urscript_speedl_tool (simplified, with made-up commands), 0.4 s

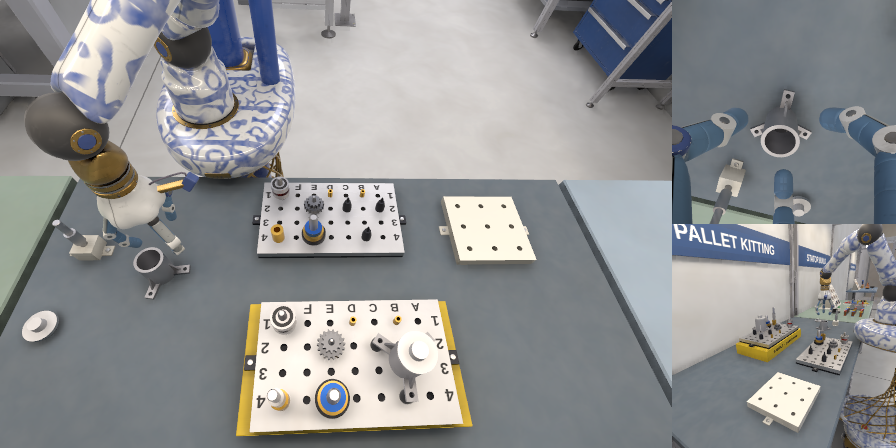R -292 519 292, 0 100 2, -14 2 -99, 68, tips 0 -42 147, 36 21 147, -37 21 146. Base. Camera 1525, 4 85 53, 100 -5 0

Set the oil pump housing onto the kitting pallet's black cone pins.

speedl(in_tool([-0.074, 0.032, 0.106, -0.01, 0.00, 0.31]), a=5)
rq_move(134)
set_thumb([0.000, 0.000, 0.000])
set_index([0.000, 0.000, 0.000])
set_middle([0.000, 0.000, 0.000])
set_base([0.000, 0.000, 0.000])
